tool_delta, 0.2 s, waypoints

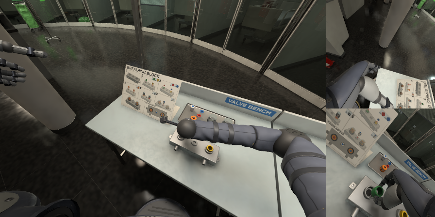R 116 561 344, 0 100 0, 41 0 91, 15, tips 15 25 124, 15 66 125, 7 45 63, -10 43 56, -22 41 51. L -364 152 311, 35 65 67, 90 -43 -5, 96, tips 15 12 123, 21 -106 124, 4 -106 125, -13 -107 122, -28 -104 102. Base. Camera 660, 0 73 68, 100 0 0

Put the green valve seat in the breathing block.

R502500501500500500485t501513496i502485496m500500501r500499500l500500501 L500500500 B500500500
